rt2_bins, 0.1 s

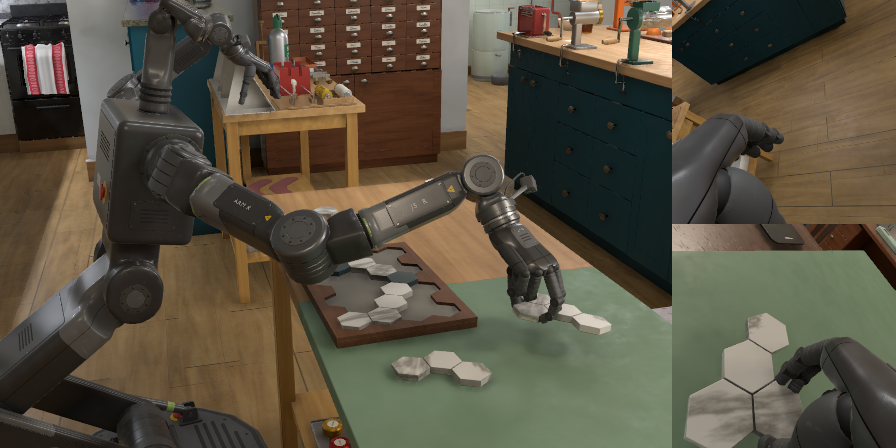R 525 -694 66, -1 0 -100, 29 -96 0, 46, tips 15 17 124, 24 78 126, 6 78 125, -10 42 56, -22 41 51. L 440 482 213, 0 -1 -100, -96 -26 0, 96, tips 15 12 123, 21 -106 124, 4 -106 125, -13 -107 122, -28 -104 102. Base. Camera -190 -1654 640, 35 87 -34, 93 -38 -3

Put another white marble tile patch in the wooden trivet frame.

0 124 133 129 128 128 149 172 128 128 128 128 128 128 128 128 128 128 128 128 128 128 128 128 128 128 128 128 128 0 128 128 128 128 128 128 128 128 128 128 128 128 128 128 128 128 128 128
